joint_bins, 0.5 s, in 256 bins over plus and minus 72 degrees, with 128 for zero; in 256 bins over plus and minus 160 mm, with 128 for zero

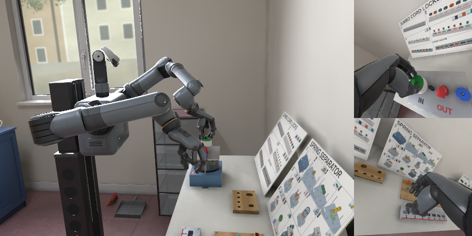R joints 132 127 -123 120 -107 71 -134, 461 -412 212, 0 0 -100, 89 -45 0, 30, tips 17 24 123, 26 69 124, 6 70 124, -13 40 67. L joints 121 40 -101 95 -93 83 -71, 525 -9 200, 2 0 -100, -85 -53 -2, 26, tips 17 -26 124, 25 -68 125, 6 -68 125, -13 -40 66. Torso joints 581. Base. Camera 479 -1294 573, -7 97 -22, 100 6 -5

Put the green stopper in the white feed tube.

128 128 128 128 128 128 128 80 128 128 128 128 128 128 128 128 128 128 128 128 130 130 130 128 130 130 125 71 128 128 128 128 128 128 128 128 128 128 128 128 128 128 128 128
